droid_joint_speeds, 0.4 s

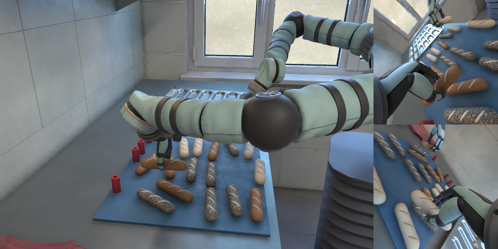R joints 104 49 -98 119 64 -59 92, 471 -9 858, 0 0 -100, 80 60 0, 26, tips 13 20 104, 18 59 106, 4 59 105. L joints 75 69 -67 71 147 -76 -49, 587 301 859, 0 0 -100, -22 98 0, 26, tips 13 -19 104, 18 -58 105, 3 -58 105. Torso joints 181. Base. Camera 220 937 1270, 39 -83 -39, -91 -42 -1

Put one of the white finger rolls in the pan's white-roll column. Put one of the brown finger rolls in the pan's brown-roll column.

[0.00, -0.01, 0.00, 0.00, 0.00, -0.01, 0.01, 0.86, 0.000, 0.000, 0.000, 0.000, 0.000, 0.000, 0.000, 0.000, 0.000, 0.00, 0.01, 0.00, 0.00, 0.01, 0.00, -0.01, 0.86, 0.002, 0.001, 0.001, 0.000, 0.000, 0.000, 0.000, 0.003, 0.002, 0.000, 0.049, -0.307, 0.207]
